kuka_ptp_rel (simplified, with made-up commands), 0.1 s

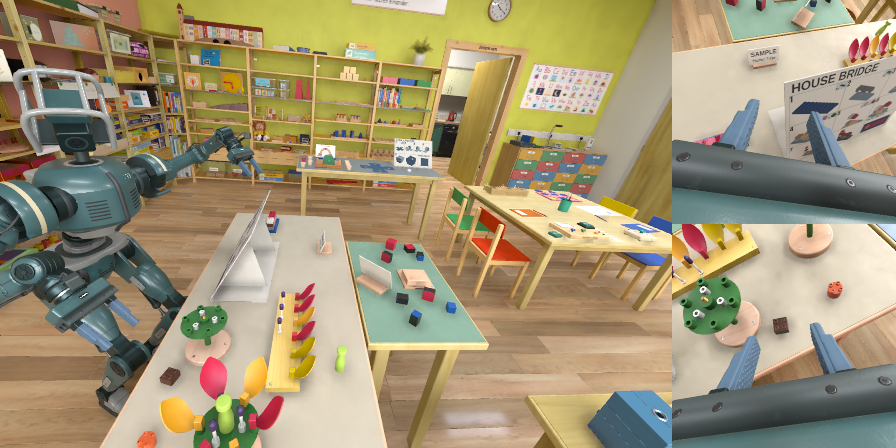R joints 25 59 -10 119 -129 77 27, 517 -343 160, 72 7 -69, 8 -100 -2, 58. L joints 75 100 -42 121 -84 70 17, 415 410 329, 74 -11 -67, -15 -99 -1, 56. Torso joints 268. Base. Camera 1071 -661 695, -22 87 -44, 96 28 9

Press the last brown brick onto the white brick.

R: PTP_REL {A1 0.83, A2 -2.41, A3 -2.63, A4 -2.57, A5 -2.52, A6 -1.11, A7 -0.34}
